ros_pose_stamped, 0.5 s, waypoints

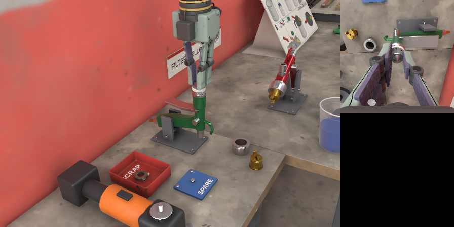R 782 123 189, 0 0 -100, 97 25 0, 17. Camera 262 567 498, 71 -49 -50, -60 -79 -8
pose: {position: {x: 0.7815, y: 0.1228, z: 0.1887}, orientation: {x: 0.611, y: 0.792, z: 0.000, w: 0.002}}
gripper: {position: 0.0171}

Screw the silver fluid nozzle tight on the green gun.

pose: {position: {x: 0.7815, y: 0.1227, z: 0.1886}, orientation: {x: 0.832, y: 0.555, z: 0.000, w: 0.000}}
gripper: {position: 0.0008}
